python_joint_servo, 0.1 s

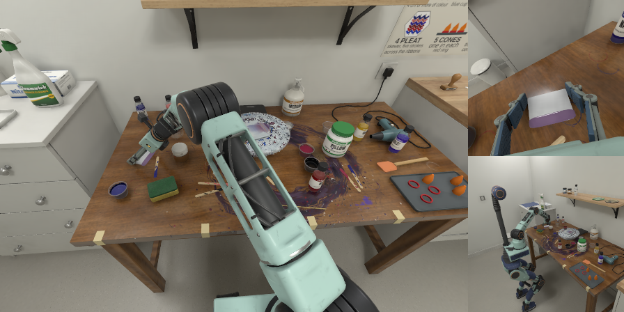R joints -28 59 0 71 -112 -32 -98, 642 480 21, 24 68 -69, 95 -32 1, 90. Torso joints 256. Base. Head -4 45. Camera 1 129 615, 71 -5 -71, -7 -100 0
arm.servo_j([-0.492, 1.022, -0.008, 1.231, -1.961, -0.565, -1.704])
arm.gripper.move(0.090)
torso.move(0.256)
base.move(0.000, 0.000, 0.000)
head.move(-0.069, 0.784)

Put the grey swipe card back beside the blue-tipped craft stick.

arm.servo_j([-0.491, 1.023, -0.010, 1.225, -1.967, -0.576, -1.702])
arm.gripper.move(0.101)
